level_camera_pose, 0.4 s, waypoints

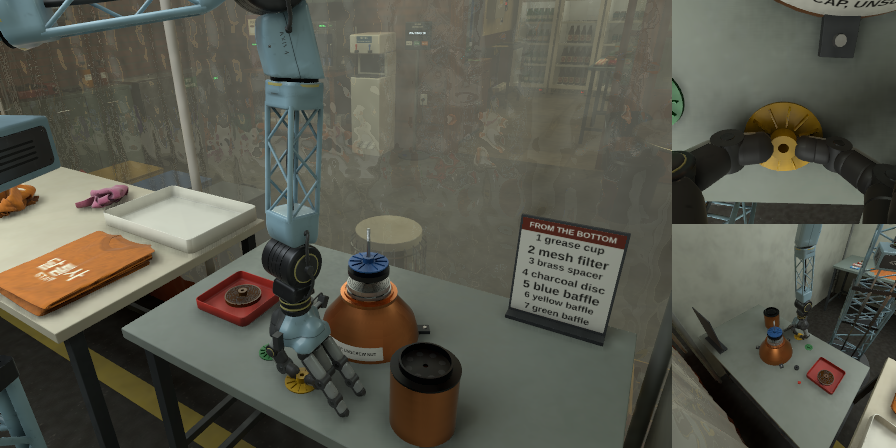R -92 688 741, 0 100 0, 83 0 -56, 16, tips 0 -21 156, 30 118 163, 0 18 159, -30 118 162. Camera 693, -1 42 91, 100 3 0
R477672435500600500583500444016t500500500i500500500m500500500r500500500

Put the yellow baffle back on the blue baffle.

R477672435500600500583500445001t500515493i500491506m500478487r500488508
